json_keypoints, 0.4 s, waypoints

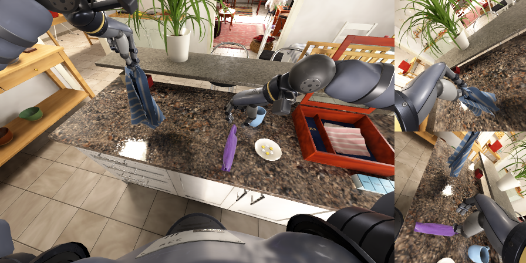R 418 -174 213, 0 1 -100, 66 75 0, 30, tips 15 24 124, 24 69 125, 6 69 125, -10 41 66, -21 39 59. L 562 146 355, 13 -2 -99, -98 14 -13, 0, tips 13 -34 125, 23 -46 124, 8 -50 126, -10 -43 56, -22 -42 51. Base. Head -6 52. Camera 125 -7 546, 62 -6 -78, -10 -100 0
{"right": {"points": [417.6, -174.7, 332.8, 401.2, -192.9, 212.7, 434.1, -155.3, 212.9], "thumb": [15.1, 24.1, 124.0], "index": [23.8, 68.9, 125.4], "middle": [6.3, 69.5, 125.1], "ring": [-9.6, 40.7, 65.6], "little": [-21.4, 38.9, 59.3]}, "left": {"points": [546.5, 148.9, 473.4, 552.6, 147.6, 353.2, 572.2, 144.7, 355.9], "thumb": [12.9, -34.2, 125.1], "index": [23.4, -46.0, 124.2], "middle": [7.9, -50.3, 126.3], "ring": [-10.1, -43.0, 56.2], "little": [-21.9, -42.0, 51.0]}, "base": [0.0, 0.0, 0.000], "head": [-0.099, 0.902]}

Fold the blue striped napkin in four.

{"right": {"thumb": [15.2, 24.2, 124.0], "index": [23.8, 68.8, 125.4], "ring": [-9.6, 40.7, 65.8], "little": [-21.0, 39.0, 59.1]}, "left": {"points": [546.4, 148.8, 473.7, 552.5, 147.6, 353.4, 572.1, 144.7, 356.1], "thumb": [16.1, -52.8, 119.1], "index": [21.3, -40.3, 121.8], "middle": [5.9, -42.3, 122.0], "ring": [-10.5, -42.6, 55.9], "little": [-21.5, -42.0, 51.1]}}
